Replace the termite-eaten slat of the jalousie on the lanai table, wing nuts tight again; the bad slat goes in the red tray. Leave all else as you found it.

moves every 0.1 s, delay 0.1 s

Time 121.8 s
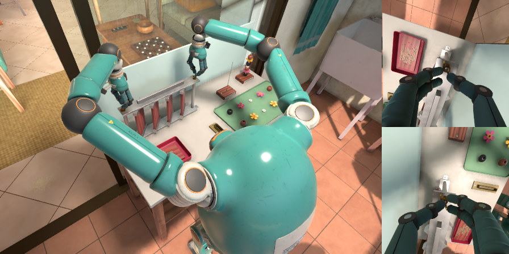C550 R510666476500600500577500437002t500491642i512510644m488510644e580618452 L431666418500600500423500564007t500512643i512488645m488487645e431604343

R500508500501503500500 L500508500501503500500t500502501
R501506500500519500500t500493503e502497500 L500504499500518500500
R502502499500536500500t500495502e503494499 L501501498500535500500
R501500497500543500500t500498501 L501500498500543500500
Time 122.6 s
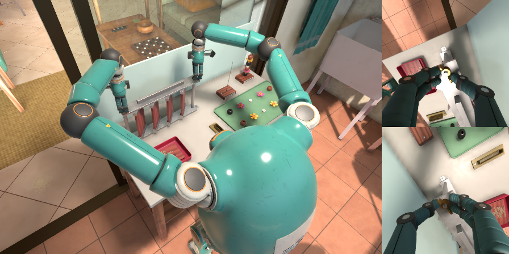C550 R510669475500600501504501400017t500482646i512515647m488516647e582617452 L431670417500600500496500600017t500518646i512484647m488485647e429608342

R499500497499545500500 L500500498500545500500
R499500497500544499500t500503499m500499500 L500500497500544500500
R499500497500542499500e498495498 L499500497500542500500t500497499
R499499498500532500500t500504498m500498499 L499500498500533500500t500497499i500502499
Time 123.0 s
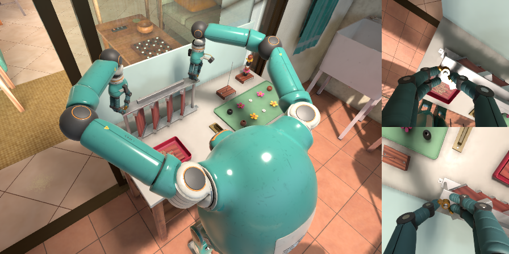C550 R510670474500600500448500415017t500482646i512516647m488517647e581616451 L431670416500600500552500586017t500518646i512483647m488485647e428610341

R500499499500521500500 L500500499500522500500i500503499
R500500499500516500500m500497499 L500500499500516500500t500496499
R499500499500515500500 L499500499500515500500i500504499
R499499499500515500500t500504499m500496499 L499500498500515500500
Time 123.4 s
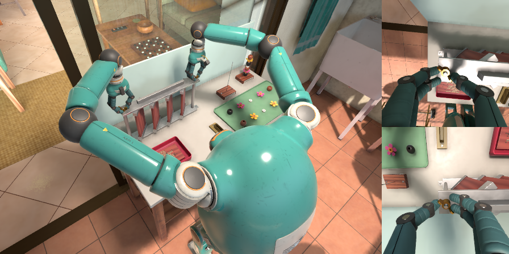C550 R510670473500600500420500440017t500482646i512516647m488518647e581614451 L431670416500600500580500560017t500518646i512482647m488485647e427611341

R499499499500515500500 L499500499500514500500i500505499
R500500500500494500500t500505499m500495499 L500500500500494500500t500495498
Li500506499
Rt500505498m500495499 Lt500495498
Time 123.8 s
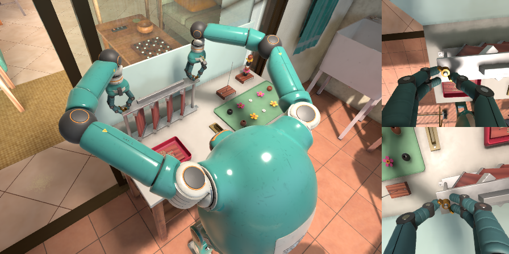C550 R510670473500600500416500445016t500483646i512516647m488516647e581615451 L431670416500600500584500555016t500518646i512484647m488485647e427612341

hold
Lt500495498i500504498
R500499499500508500500 L500500499500508500500
R499499499500521500500 L499499499500522500500
R498499499500522500500m500495498 L498499498500524499500i500505498
